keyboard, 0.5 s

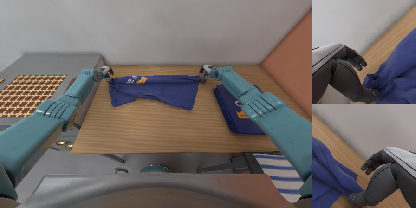R 336 507 603, 0 95 31, 0 -31 95, 61, tips 15 9 124, 21 85 126, 4 84 126. L -332 518 599, 0 95 31, 0 31 -95, 60, tips 15 -9 124, 21 -84 125, 4 -84 125. Base. Head 0 55. Camera 1354, 0 82 57, 100 0 0

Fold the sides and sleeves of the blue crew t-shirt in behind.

R> d10 r19 s8 k1 L> a8 r26 s7 k2
